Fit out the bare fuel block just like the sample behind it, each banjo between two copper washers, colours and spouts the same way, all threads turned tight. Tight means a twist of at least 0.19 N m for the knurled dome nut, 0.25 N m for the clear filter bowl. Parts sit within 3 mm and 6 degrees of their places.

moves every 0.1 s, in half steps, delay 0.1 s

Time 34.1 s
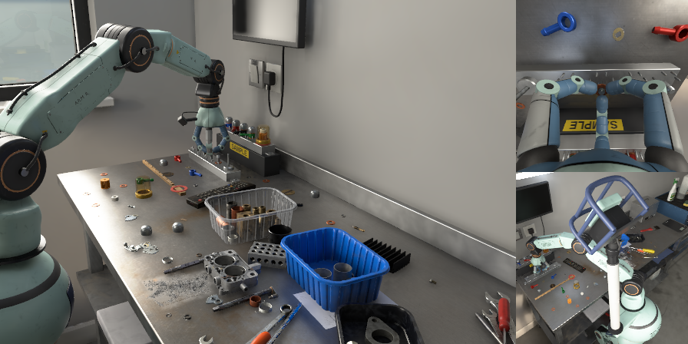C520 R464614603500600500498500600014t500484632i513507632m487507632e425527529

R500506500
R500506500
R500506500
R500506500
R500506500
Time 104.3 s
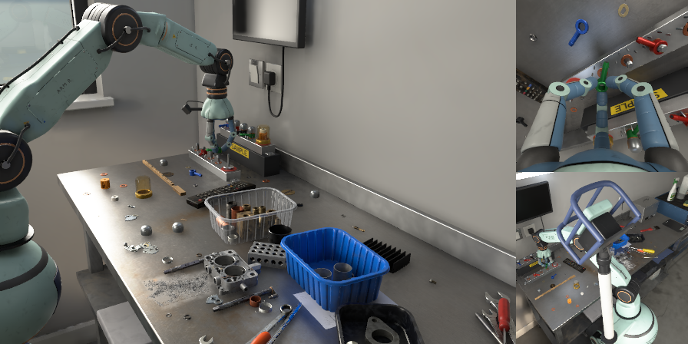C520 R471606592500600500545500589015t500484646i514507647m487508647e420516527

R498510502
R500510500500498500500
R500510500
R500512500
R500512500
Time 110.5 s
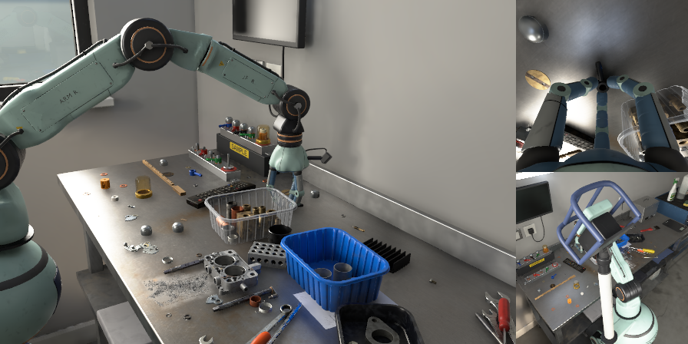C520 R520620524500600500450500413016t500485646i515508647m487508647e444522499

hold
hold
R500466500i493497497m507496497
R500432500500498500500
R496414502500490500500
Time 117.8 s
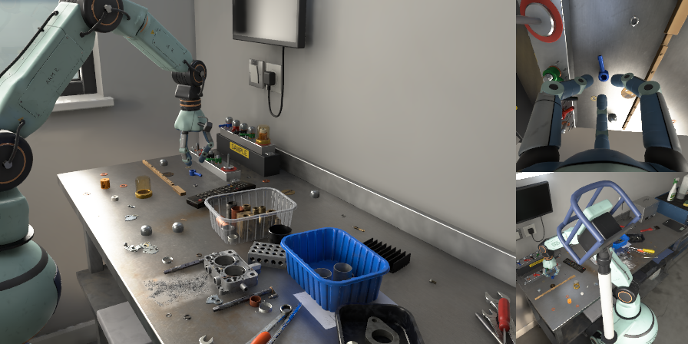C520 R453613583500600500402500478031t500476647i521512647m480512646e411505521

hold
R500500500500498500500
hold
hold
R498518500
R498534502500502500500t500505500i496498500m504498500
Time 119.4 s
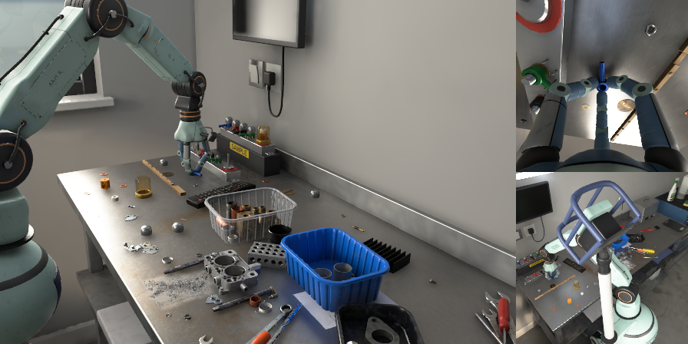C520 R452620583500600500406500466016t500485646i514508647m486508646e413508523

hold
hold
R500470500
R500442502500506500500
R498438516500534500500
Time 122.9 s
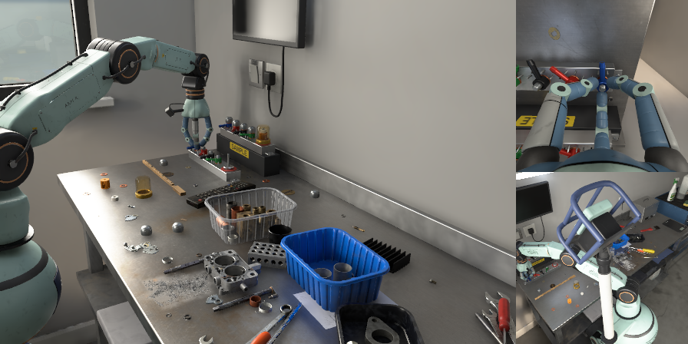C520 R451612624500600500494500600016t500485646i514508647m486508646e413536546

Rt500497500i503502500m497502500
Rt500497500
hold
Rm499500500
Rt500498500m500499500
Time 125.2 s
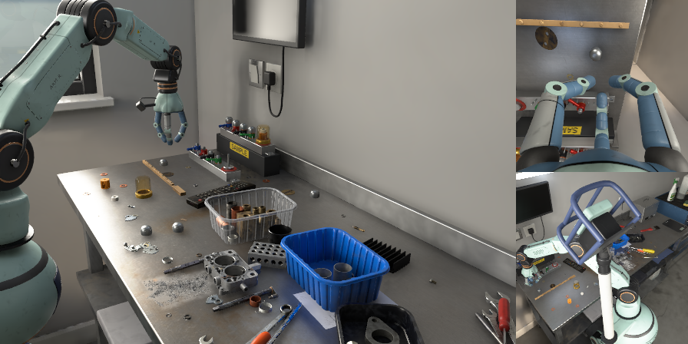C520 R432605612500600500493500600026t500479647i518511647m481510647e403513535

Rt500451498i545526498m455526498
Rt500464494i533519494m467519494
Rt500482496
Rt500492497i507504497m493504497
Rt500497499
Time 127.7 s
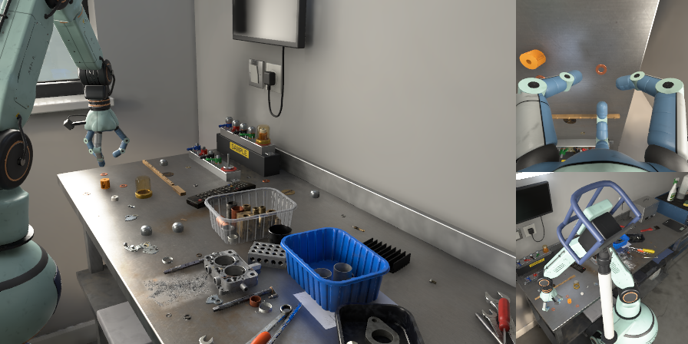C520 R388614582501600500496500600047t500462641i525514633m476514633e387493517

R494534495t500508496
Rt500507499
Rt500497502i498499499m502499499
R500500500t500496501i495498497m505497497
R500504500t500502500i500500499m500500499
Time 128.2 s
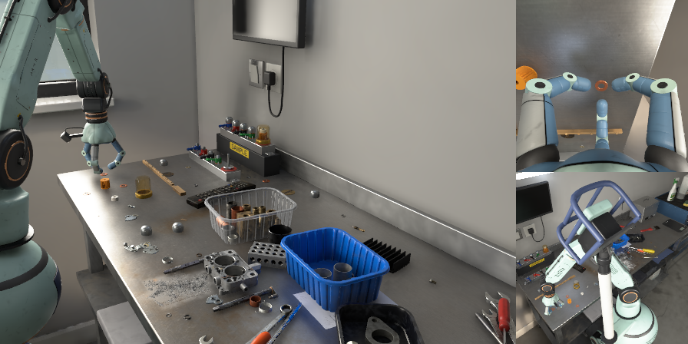C520 R386621581500600500497500600033t500474633i521512633m479512633e387495520

R504516502i501501501m499501501
R508526503t500505499
R506520501
hold
hold
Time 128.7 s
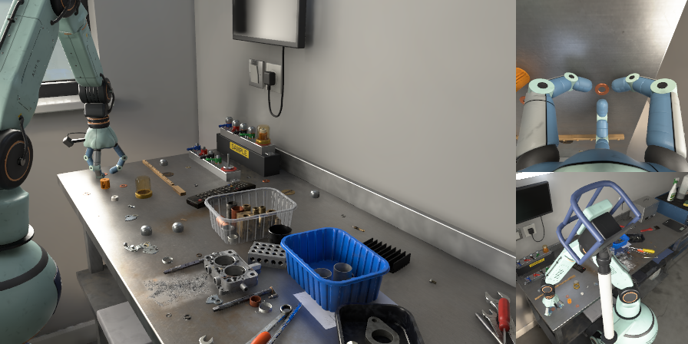C520 R387625581500600500497500600032t500476632i521512633m480512632e388497523

R500502500t500505500i496497500m504497500
hold
Ri496497500m504497500
Rt500503500i496498500m504498500
Rt500503500i496498500m504498500
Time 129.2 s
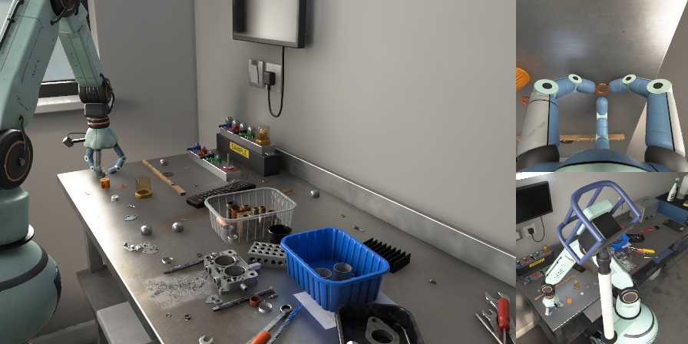C520 R387625581500600500497500600022t500481632i517509632m484509632e388497523

Ri496498500m504498500
Rt500503500i496498500m504498500
Rt500504500i496498500m504498500
Rt500499500i499499499m501499499
Rt500502498i496498497m504498497
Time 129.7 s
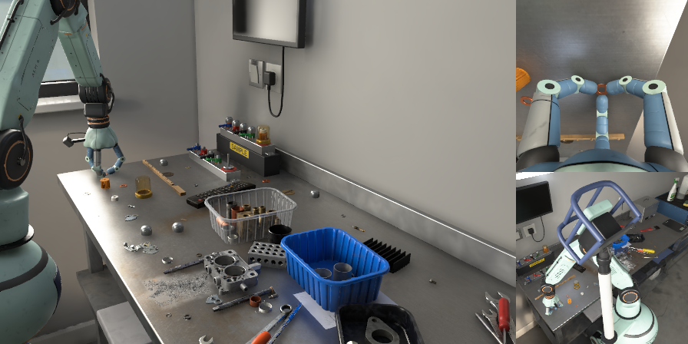C520 R387625581500600500497500600015t500484633i513508633m487508633e388497523

Ri495497496m505497496
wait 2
R500492500
R500482500
R504464502
R510446505
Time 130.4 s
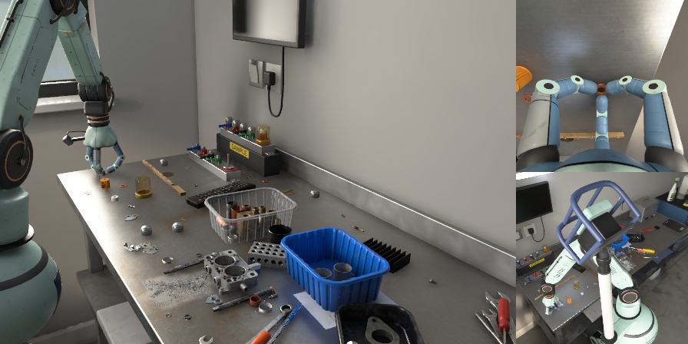C520 R387623581500600500497500600015t500483632i513507632m487507632e387496522

R527432513
R548428521
R565442530
R579460536
R588476541
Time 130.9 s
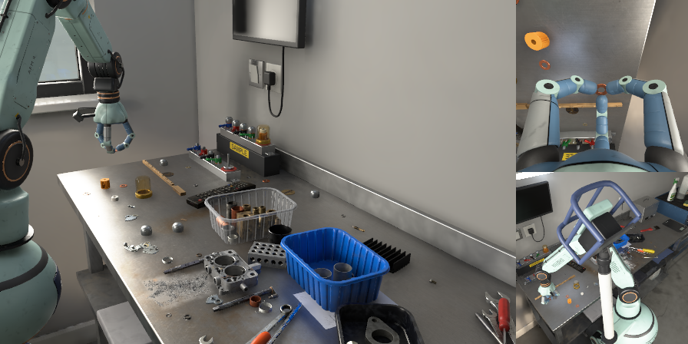C520 R397606586500600500497500600015t500483632i513507632m487507632e389493515

R590488541
R588496541
R588500541500500498500
R588502541
R590502541
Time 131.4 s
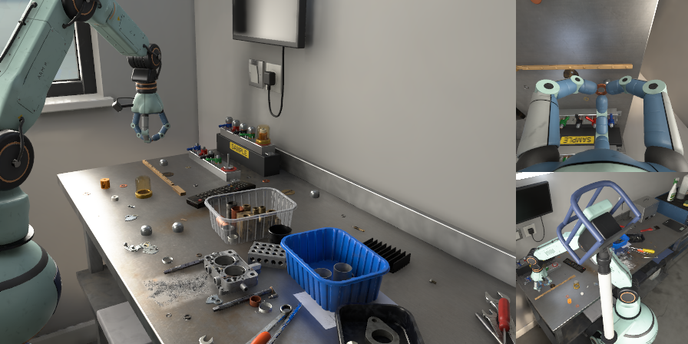C520 R421603597499600500497500600015t500483632i513507632m487507632e398500523

R592502543
R590504541
R590510541
R583518538
R567530531
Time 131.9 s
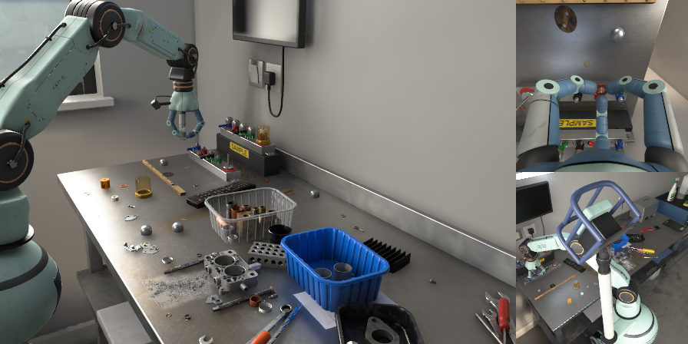C520 R446604609499600500497500600015t500483632i513507632m487507632e410516534

R544536520
R521524512
hold
hold
hold
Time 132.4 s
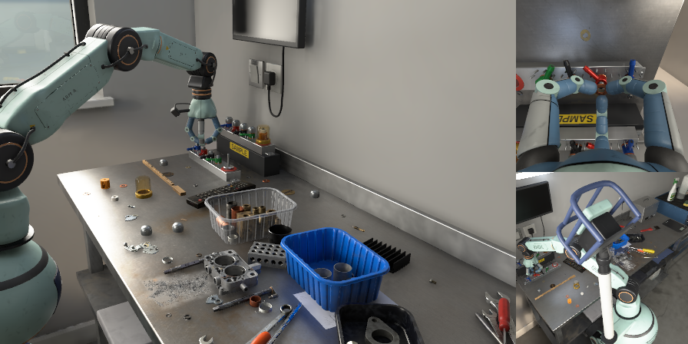C520 R457610614499600500497500600015t500483632i513507632m487507632e415528540

hold
R502504500
R502508500
R502510500
R500510500
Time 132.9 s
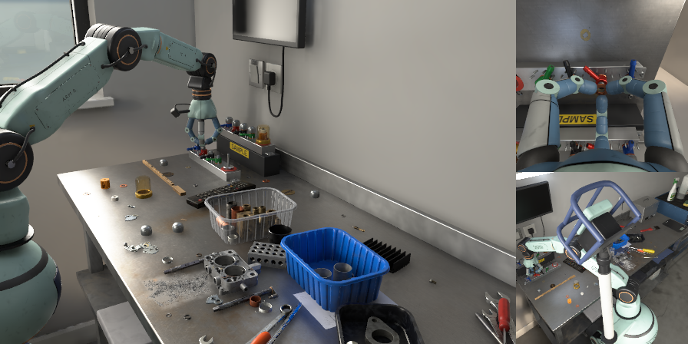C520 R457611614500600500497500600015t500483632i513507632m487507632e415528540

R500510500
R500510500
R500510500
R500512500
hold
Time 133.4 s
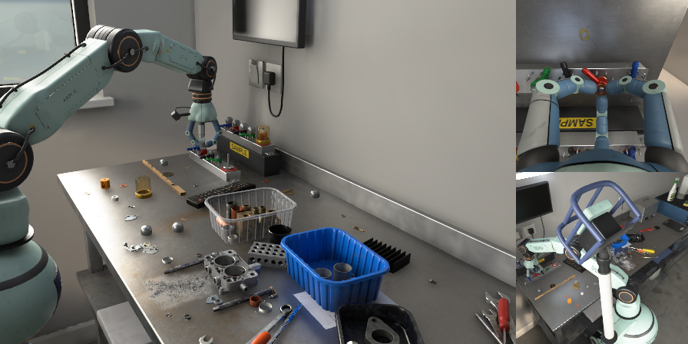C520 R457613614500600500497500600015t500483632i513507632m487507632e416529540

Rt500502499i497498498m503499498
Rt500501499i499499499m501500499
Rt500499500i501501500m499501500
Rt500496500i503502500m497502500
hold
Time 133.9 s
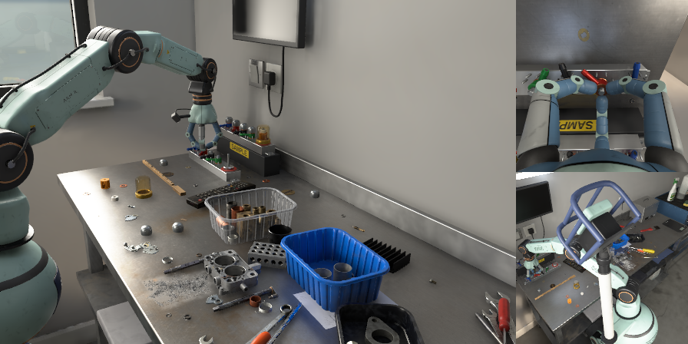C520 R457614614500600500497500600015t500483632i513507632m487508632e416529540

Rt500498500i503502500m497502500
Ri502501500
hold
hold
hold
R489472489t500496500i504502500m496502500
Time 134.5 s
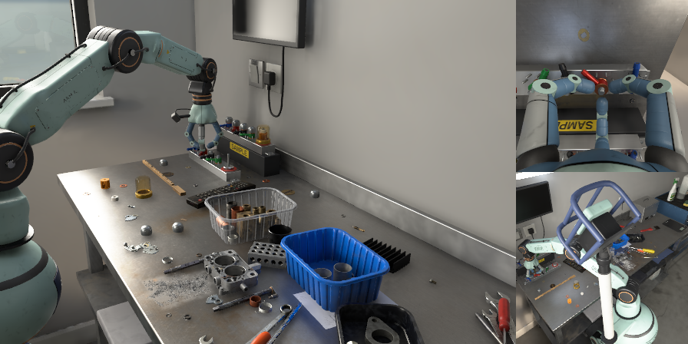C520 R457614614500600500497500600023t500480632i517510632m483510632e416529540

R476446474
R457446450
R439466430
R429484423
R425492420
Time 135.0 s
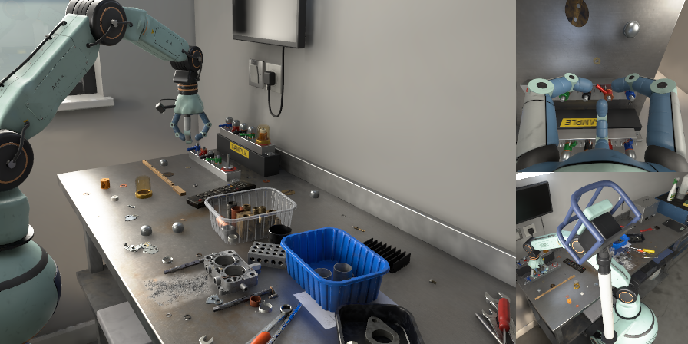C520 R446604601500600501497499600031t500476632i521512632m480512632e410512531

R427496421
R426500418
R426502418
R428502419
R429508421
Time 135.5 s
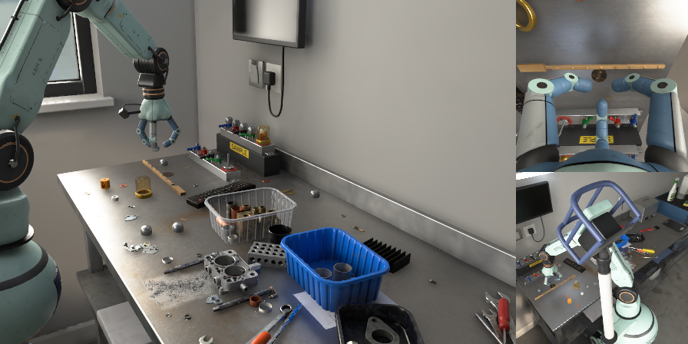C520 R426604579500600501497499600031t500476632i521512632m480512632e399494513

R431520423
R437542430
R444560438
R465566464
R483562484
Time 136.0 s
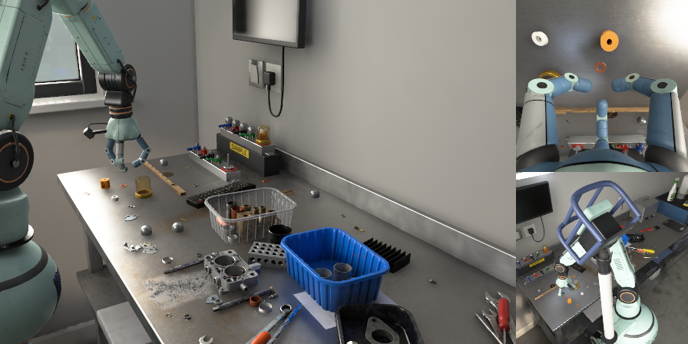C520 R409614560500600501497499600031t500476632i521512632m480512632e392488502

R496540496
R500514498
hold
hold
R498516500
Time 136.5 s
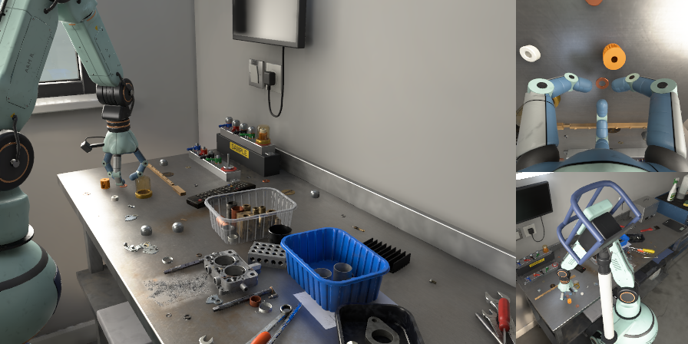C520 R408621559500600500497500600031t500476632i521512632m480512632e394490506

R496528498
R498522498
hold
Rt500500501m499500501
hold
Rt500505501i496498501m503498501
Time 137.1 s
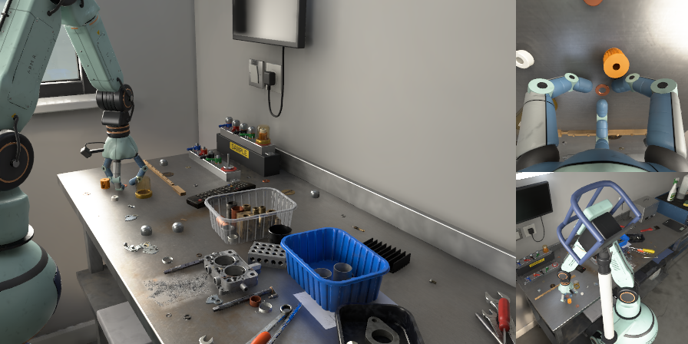C520 R407625558500600500497500600031t500476632i520512632m480512632e395491509

Rm504498501
R500502500
Rt500503500i496498500m504498500
Rt500503500i496498500m504498500
R500500500i496498500m504498500
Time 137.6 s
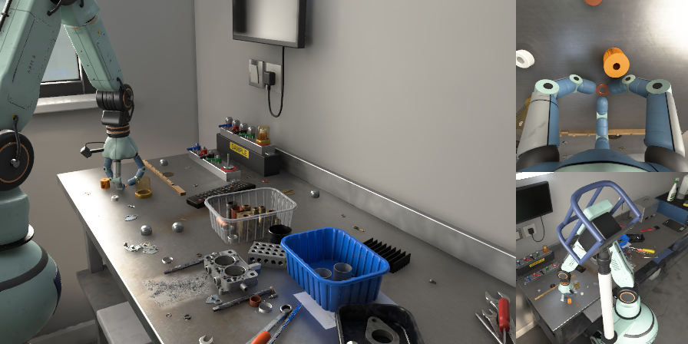C520 R407625558500600500497500600020t500482632i516509632m484509632e395491509

Rt500503500i496498500m504498500
R500502500t500504500i496498500m504498500
Rt500501500i498499500m502499500
Rt500501499i497498498m503498498
Rt500502498i495497496m505497496
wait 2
R500492500
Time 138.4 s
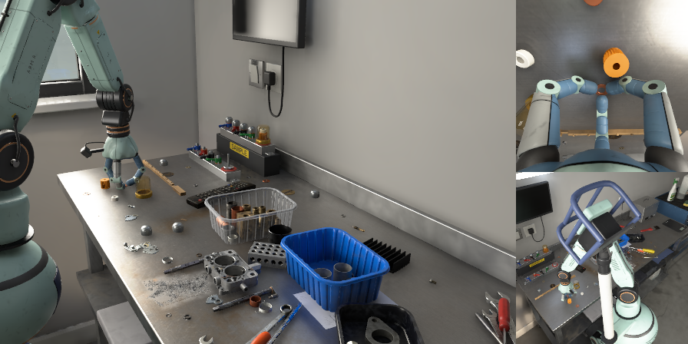C520 R407625558500600500497500600014t500484632i513507632m487507633e395491509

R500480500
R502460502
R510442505
R532430517
R555432529
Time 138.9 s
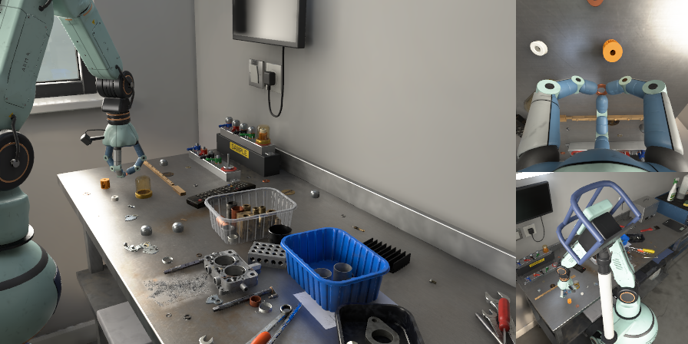C520 R409614559500600501497499600014t500484632i513507632m487507633e393488503

R575448539
R586468547
R591484551
R592494549
R592498549
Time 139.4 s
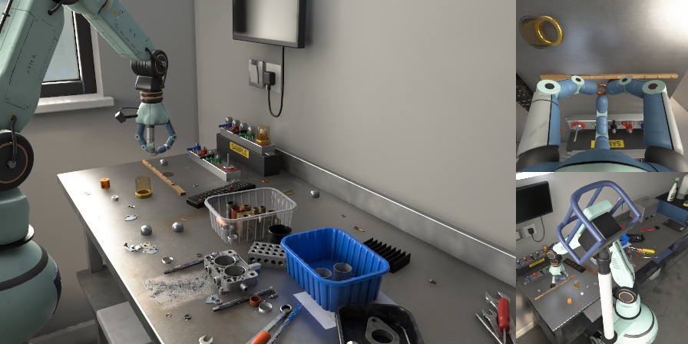C520 R431604571499600500497500600014t500484632i513507632m487507633e398491506

R594500549
R590502549
R590504549
R592508549
R588514547
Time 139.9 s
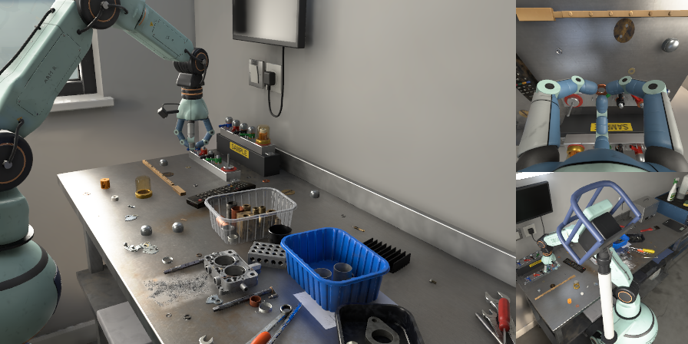C520 R456604585499600500497500600014t500484632i513507632m487507633e411503519

R571524539
R550532527
R525522512
hold
R500500500500500498500
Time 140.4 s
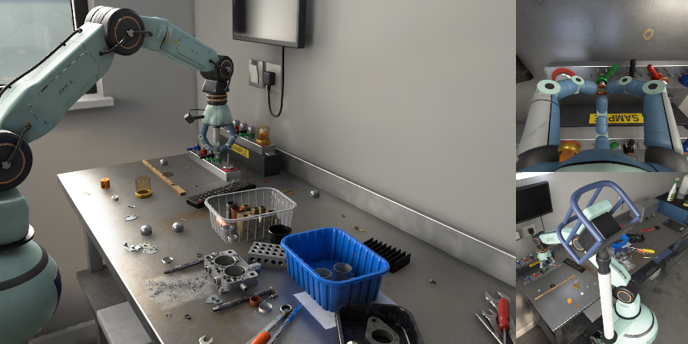C520 R471610592499600500497500600014t500484632i513507632m487507633e420518528

hold
hold
R498504500
R498508500
R500510500
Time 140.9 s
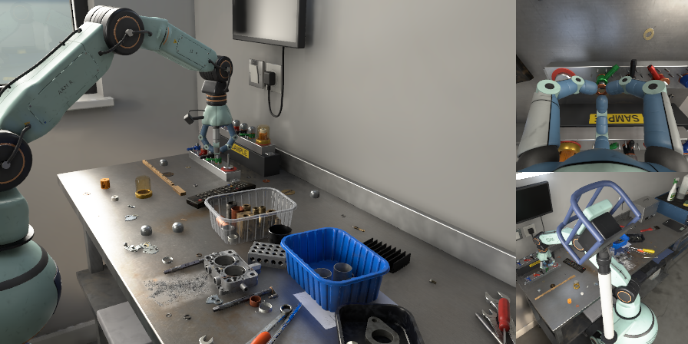C520 R470610592500600500497500600014t500484632i513507632m487507633e420517528

R500510500
R500510500
R500510500
R500510500
R498512500
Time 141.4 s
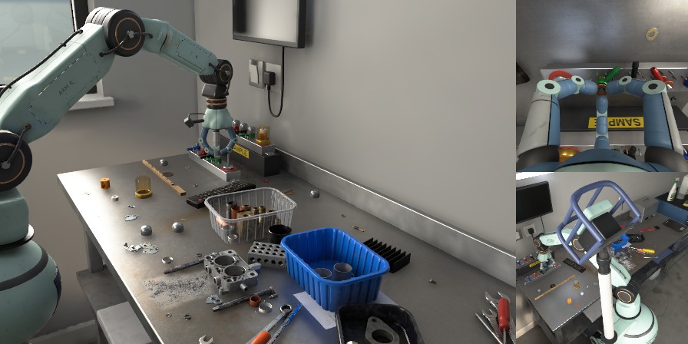C520 R471613592500600500497500600014t500484632i513507632m487507632e421518528

hold
Ri497498498m504498498
Rt500501499i499499499m501499499
Rt500499500i501501500m499500500
Rt500496500i503502500m497502500
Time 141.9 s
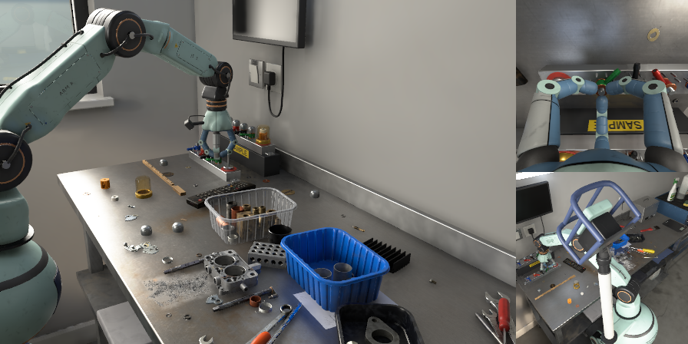C520 R470614592500600500497500600015t500484632i513508632m486508633e421519528

R500500500i504502500
Ri504502500m497502500
hold
hold
hold
hold
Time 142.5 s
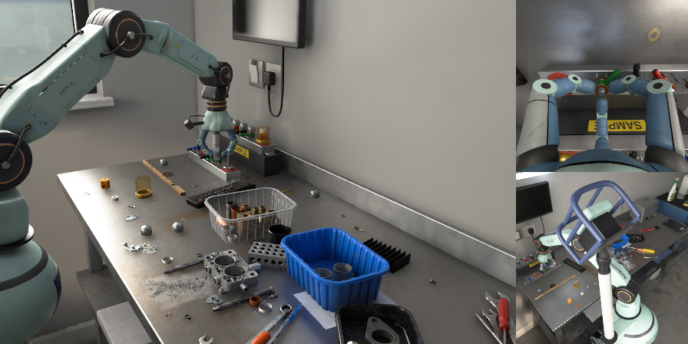C520 R470614592500600500497500600023t500480632i517510632m483510633e421519528

R503470494t500496500i504502500m496502500
R510442485
R526444460m497502500
R546462436
R561480428
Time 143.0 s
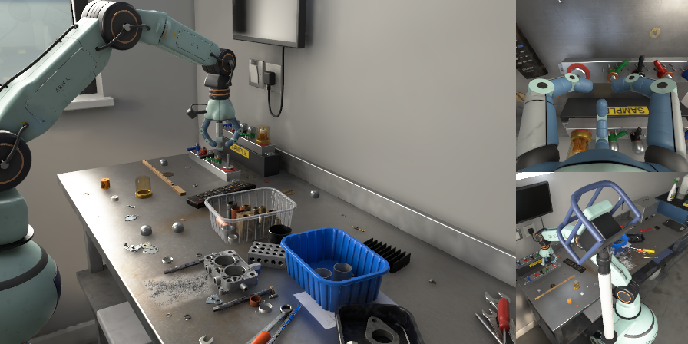C520 R474604586500600500497500600031t500477632i521512632m479512633e420514524

R573490433
R583498450
R594502465
R598504479
R593512491
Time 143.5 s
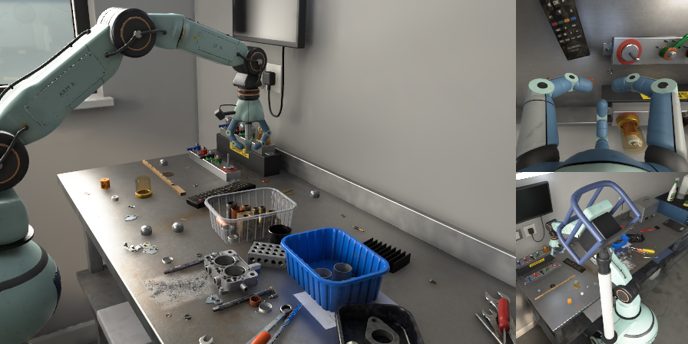C520 R497602572499600500497500600032t500476632i521512632m479512633e430518518

R559548498
R522580500
R504582500
R500566502
R500538500500500498500
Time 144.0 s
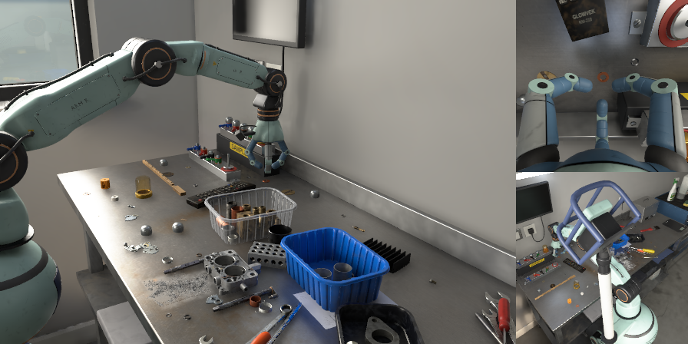C520 R507618571499600500497500600032t500476632i521512632m479512633e440534521

R500512500
hold
hold
R496518502
R494534501
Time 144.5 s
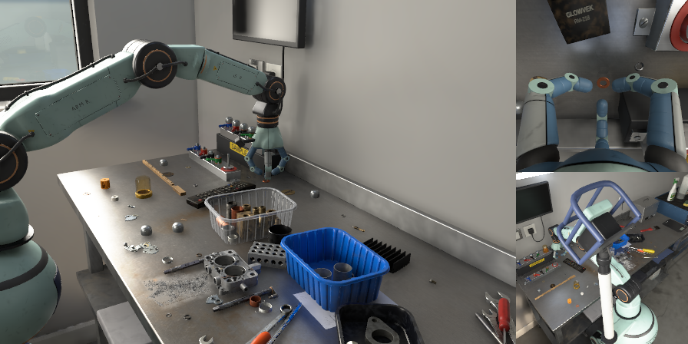C520 R507621571500600500497500600032t500476632i521512632m479512633e440535521

R496524502
R498508500
Ri500500501
hold
Rt500505501i496498501m504498501
hold
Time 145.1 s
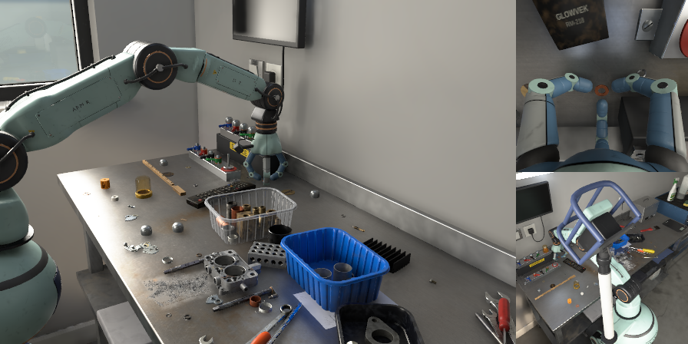C520 R507625571500600500497500600031t500476632i520512632m479512632e440535522

R500502500m504498500
Rt500503500i496498500m504497500
Rt500503500i496497500m504497500
Rt500503500i496497500m504497500
Rt500503500i496498500m504498500
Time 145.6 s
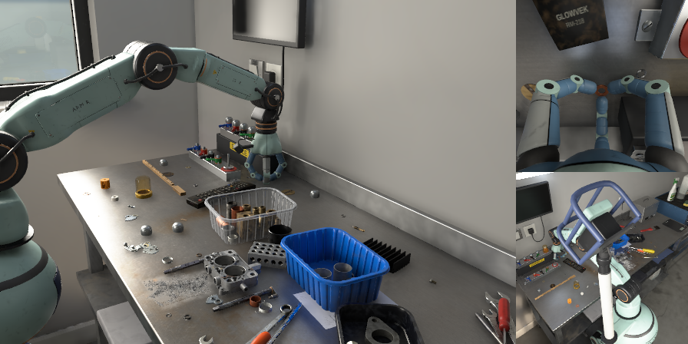C520 R506625571500600500497500600017t500483632i514508632m486508633e440535522

Rt500504500i496498500m504498500
R500502500t500500499i498499499m502499499
R500502500t500502498i496498497m505498497
Ri495497496m505497496
Ri495498497
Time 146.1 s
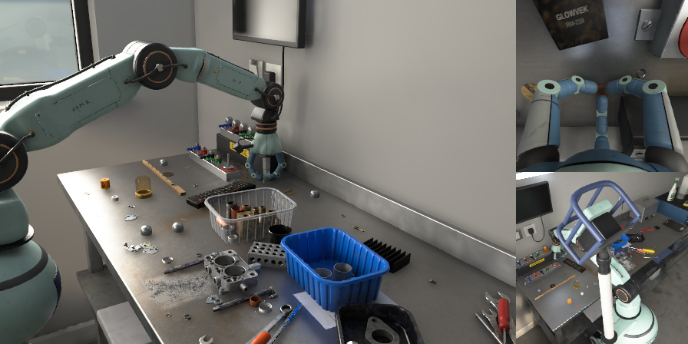C520 R507625571500600500497500600015t500484632i514507633m487507633e440535522

hold
hold
R500492500
R500478500
R500454500
R498432500
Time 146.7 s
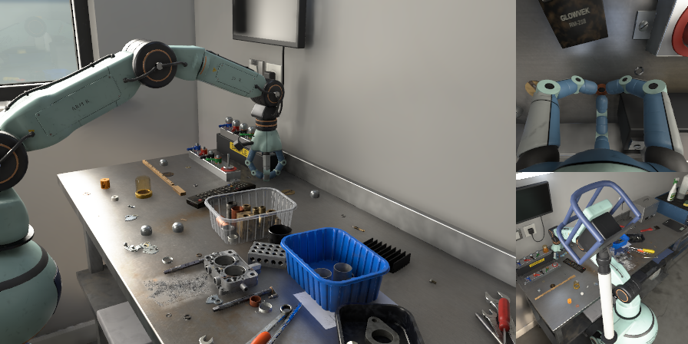C520 R506622571500600500497500600015t500484632i514507633m487507633e440535522

R490416499
R478416502
R441444506
R408482513
R400496533
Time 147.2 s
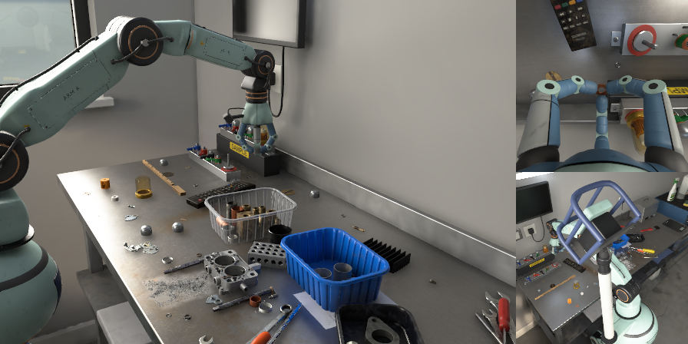C520 R497604572500600500497500600015t500484632i514507633m487507633e433522519

R408498553
R421502573
R432502584
R433508588
R438514582
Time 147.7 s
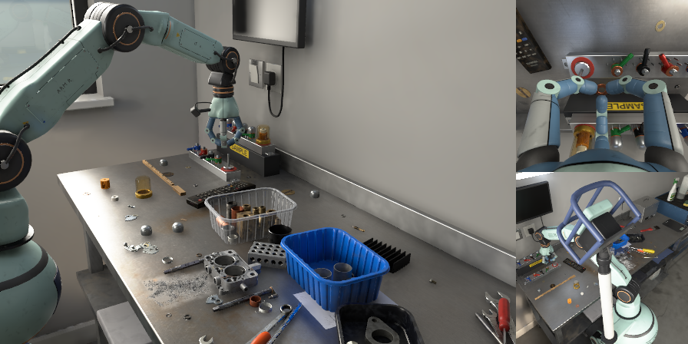C520 R475604590501600500497500600015t500484632i514507633m487507633e422515525

R447526567
R461534546
R480522520
R493508505
hold
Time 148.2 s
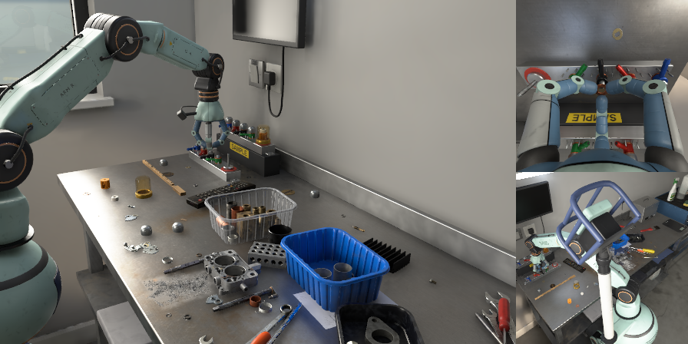C520 R464610603500600499497501600015t500484632i514507633m487507633e418522534

hold
hold
R500504498
R500508498
R500508500
R500510500
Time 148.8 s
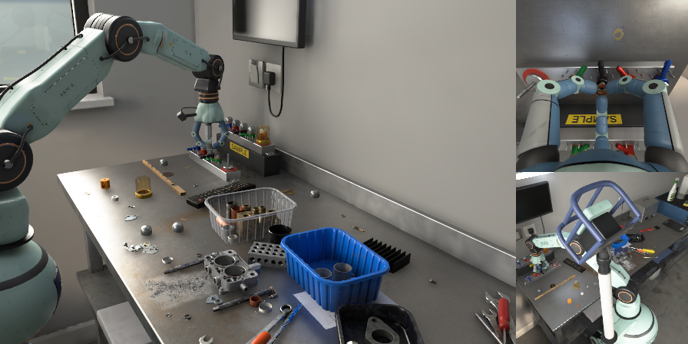C520 R464611603500600500497500600015t500484632i514507633m487507633e418522533

R500510500
R500510500
R500510500
R500512500
hold
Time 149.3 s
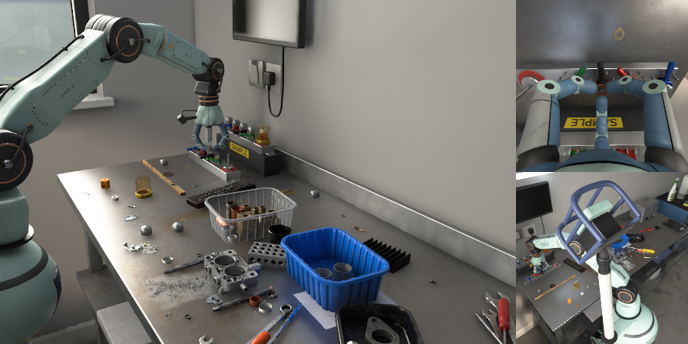C520 R464613603500600500497500600015t500484632i513507633m487507632e418522534

R500498500500500500500i495498497m504497498
hold
hold
hold
hold
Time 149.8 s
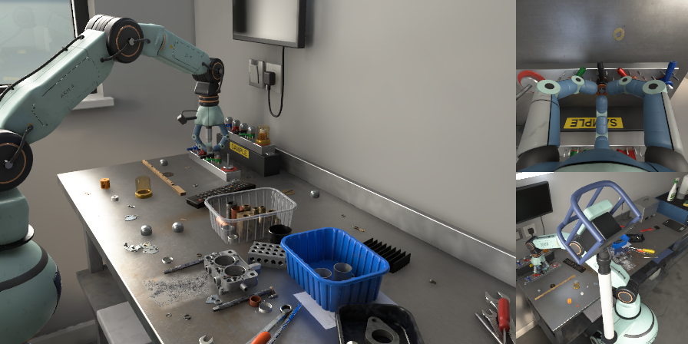C520 R464613603500600500497500600015t500484632i513507632m487507632e418523534

hold
Rt500502499i497499498m503498498
Rt500501500i499500500m501500500
Rt500498500i501501500m499501500
Rt500496500i503502500m497502500
Ri503502500m497502500
Ri503502500m497502500
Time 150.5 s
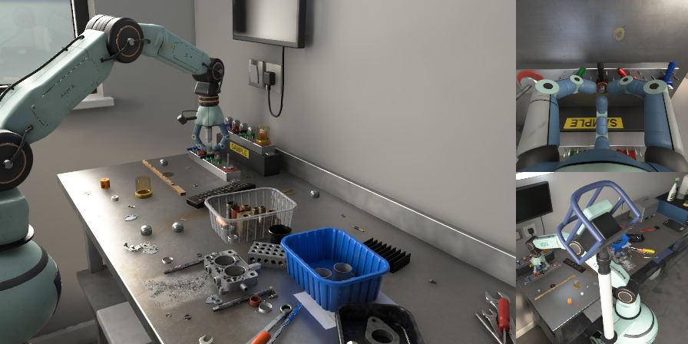C520 R464613603500600500497500600019t500481632i514508632m485508632e418523534

Ri502501500
hold
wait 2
R492468495t500496500i504502500m496502500
R483438486500502500500
R459436468500504500500
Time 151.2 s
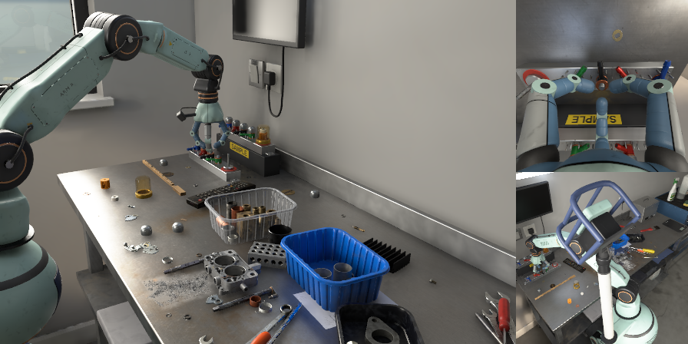C520 R463608602501600500497500600027t500478632i518511633m482510633e418521533

R438450452500504500500
R425466442500504500500
R420480438498506502500
R420492436498506502500
R418498436
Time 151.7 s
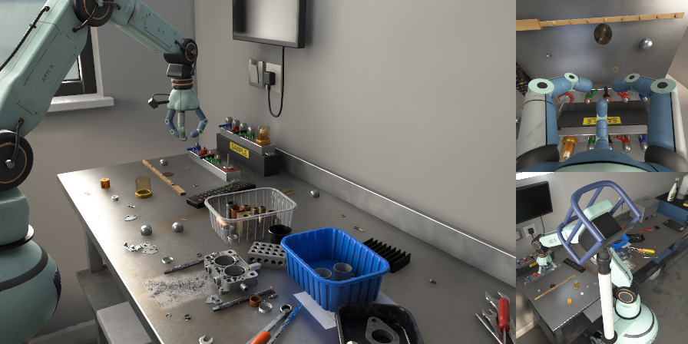C520 R445598588501600500502500600032t500476632i521512633m479512633e407502520

R418500438500504502500
R418500438500504502500
R420500438498504502500
R416500436498504502500
R418500438500506502500
